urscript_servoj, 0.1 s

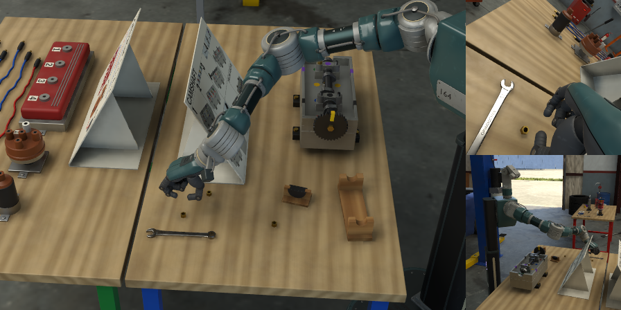R joints 62 47 -77 77 35 -73 86, 645 -338 56, 0 -1 -100, 68 -74 1, 12, tips 17 28 106, 18 67 108, 6 43 74, -10 40 66, -22 39 59. Torso joints 751. Base. Camera 1323 809 1308, -45 -62 -64, -81 59 0
servoj([1.0898, 0.8287, -1.3436, 1.3494, 0.6153, -1.2768, 1.5090])
rq_move(222)
set_thumb([0.017, 0.028, 0.106])
set_index([0.018, 0.067, 0.108])
set_middle([0.006, 0.043, 0.074])
set_ring([-0.010, 0.040, 0.066])
set_little([-0.022, 0.039, 0.059])
set_torso([0.751])
set_base([0.000, 0.000, 0.0000])

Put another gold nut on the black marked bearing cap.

servoj([1.0869, 0.8296, -1.3445, 1.3485, 0.6160, -1.2626, 1.4960])
set_thumb([0.017, 0.027, 0.107])
set_index([0.018, 0.066, 0.108])
set_middle([0.006, 0.044, 0.074])
set_little([-0.022, 0.040, 0.059])
